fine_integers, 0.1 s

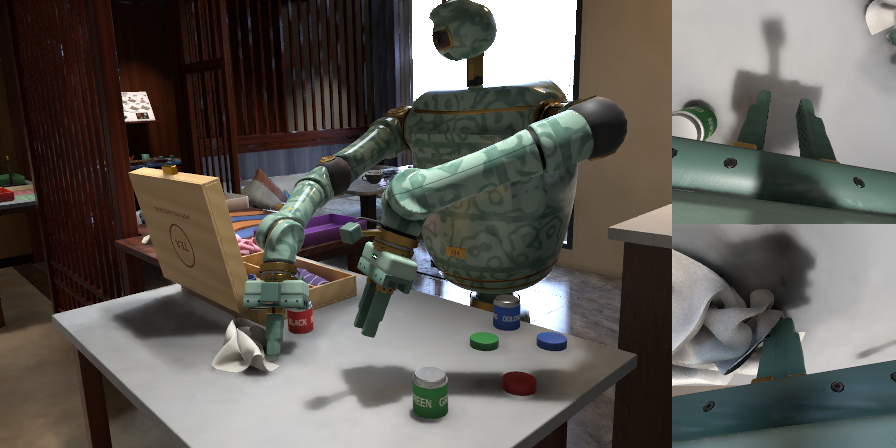R 687 25 16, 35 32 -88, -65 76 2, 0. L 630 213 101, 36 -14 -92, -38 -93 -1, 27. Base. Camera 1170 835 437, -61 -77 -21, -78 63 -5
68743,2534,1649,-9167,25060,2618,0,62984,21270,10057,29610,-5821,5971,2685,0,0,0

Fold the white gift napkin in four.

68707,2503,1779,-9170,25077,2612,0,63012,21265,10047,29610,-5822,5967,2685,-8,0,0
